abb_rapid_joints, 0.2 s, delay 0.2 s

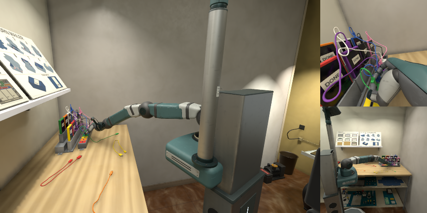R joints -24 86 33 -4 68, 852 385 59, 35 76 -55, 91 -41 2, 4, tips 14 32 107, 18 59 108, 7 45 63. Torso joints 650. Base. Camera -363 604 501, 78 -59 -20, -60 -80 3
MoveAbsJ [-23.5,85.9,33.4,-3.8,67.7], vmax, fine, tool0;
g_MoveTo 4.4;
Set_thumb [14.3,32.4,107.0];
Set_index [18.2,58.9,107.9];
Set_middle [6.6,44.7,62.7];
Set_torso [649.6];
Set_base [0.0,0.0,0.0];

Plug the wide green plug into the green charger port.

MoveAbsJ [-23.5,86.7,32.5,-3.8,67.7], vmax, fine, tool0;
g_MoveTo 0.0;
Set_thumb [15.3,40.4,103.0];
Set_index [20.2,48.4,101.8];
